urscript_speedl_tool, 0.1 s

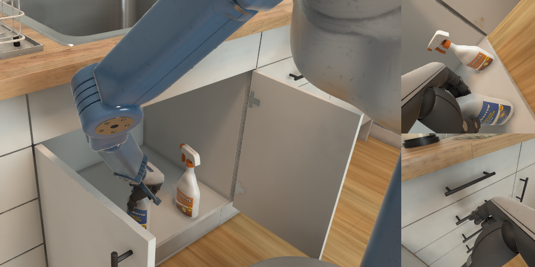R 478 542 1418, -67 75 -3, 5 8 100, 136, tips 21 -16 175, 30 149 177, 6 149 178, -18 150 173, -40 147 146. L -123 947 1167, -31 93 19, -54 0 -84, 39, tips 21 -36 177, 30 -98 178, 6 -95 178, -18 -90 172, -39 -93 155. Camera 1105, 4 50 87, 100 -8 0

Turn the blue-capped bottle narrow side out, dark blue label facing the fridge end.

speedl(in_tool([0.000, 0.000, 0.000, 0.00, 0.00, 0.00]), a=5) # right
rq_move(0) # right
set_thumb([0.000, 0.000, 0.000]) # right
set_index([0.000, 0.000, 0.000]) # right
set_middle([0.000, 0.000, 0.000]) # right
set_ring([0.000, 0.000, 0.000]) # right
set_little([0.000, 0.000, 0.000]) # right
speedl(in_tool([-0.044, 0.002, 0.030, 0.21, 0.01, 0.56]), a=5) # left
rq_move(210) # left
set_thumb([0.000, 0.000, 0.000]) # left
set_index([0.000, 0.000, 0.000]) # left
set_middle([0.000, 0.000, 0.000]) # left
set_ring([0.000, 0.000, 0.000]) # left
set_little([0.000, 0.000, 0.000]) # left
